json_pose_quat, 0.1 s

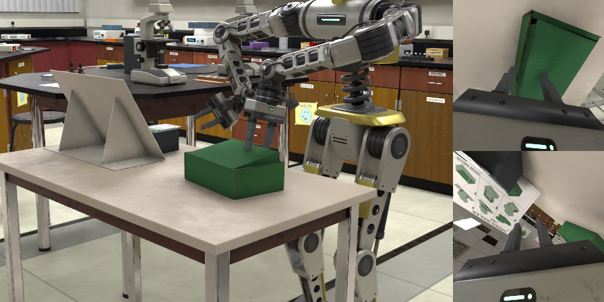R 384 -300 109, 96 5 -27, -24 62 -75, 30. L 458 80 102, 24 -1 -97, 97 -2 24, 52. Base. Camera 1506 1345 454, -58 -78 -22, -80 60 1
{"right": {"position": [0.384, -0.300, 0.109], "rotation": [0.552, -0.362, 0.709, -0.247], "gripper": 0.030}, "left": {"position": [0.458, 0.080, 0.102], "rotation": [0.088, 0.710, 0.693, 0.086], "gripper": 0.052}, "base": [0.000, 0.000, 0.000]}

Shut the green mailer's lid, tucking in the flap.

{"right": {"position": [0.374, -0.335, 0.108], "rotation": [0.527, -0.421, 0.683, -0.281]}, "left": {"position": [0.456, 0.080, 0.094], "rotation": [0.030, 0.712, 0.701, 0.029]}}
